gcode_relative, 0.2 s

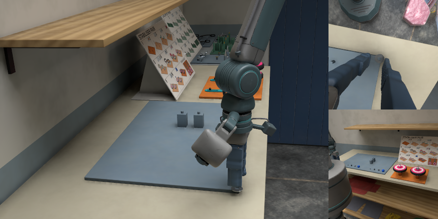R 567 189 39, 1 0 -100, 46 89 0, 33. Base. Camera 818 1022 536, -10 -93 -34, -99 13 -5

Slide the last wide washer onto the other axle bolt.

G91 G1 X0.7 Y2.5 Z-0.6 A0.0 B0.1 C-15.3 S32.7
